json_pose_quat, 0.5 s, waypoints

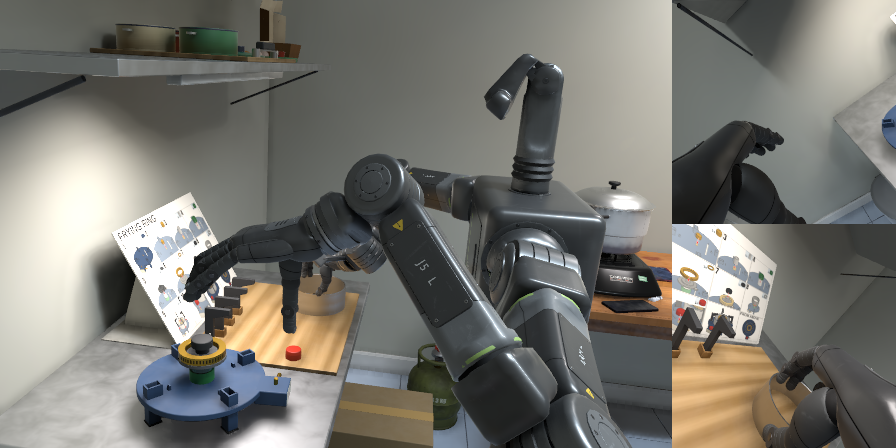R 407 -298 988, 32 -29 -90, 60 -68 43, 48, tips 15 15 124, 24 78 125, 7 78 126, -10 40 66, -21 39 60. L 371 363 1222, 30 0 -95, -95 0 -30, 96, tips 15 12 123, 21 -106 124, 4 -106 125, -13 -107 122, -28 -104 102. Base. Camera 182 963 1510, 13 -95 -28, -99 -16 5
{"right": {"position": [0.407, -0.298, 0.988], "rotation": [0.197, 0.911, 0.348, 0.099], "gripper": 0.048, "thumb": [0.015, 0.015, 0.124], "index": [0.024, 0.078, 0.125], "middle": [0.007, 0.078, 0.126], "ring": [-0.010, 0.040, 0.066], "little": [-0.021, 0.039, 0.060]}, "left": {"position": [0.371, 0.363, 1.222], "rotation": [0.107, -0.698, 0.700, -0.107], "gripper": 0.096, "thumb": [0.015, 0.012, 0.123], "index": [0.021, -0.106, 0.124], "middle": [0.004, -0.106, 0.125], "ring": [-0.013, -0.107, 0.122], "little": [-0.028, -0.104, 0.102]}, "base": [0.000, 0.000, 0.000]}

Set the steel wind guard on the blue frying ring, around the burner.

{"right": {"position": [0.381, -0.365, 0.964], "rotation": [0.216, 0.941, 0.253, 0.063], "middle": [0.007, 0.078, 0.125], "ring": [-0.010, 0.040, 0.065], "little": [-0.022, 0.039, 0.059]}, "left": {"position": [0.371, 0.363, 1.223]}}
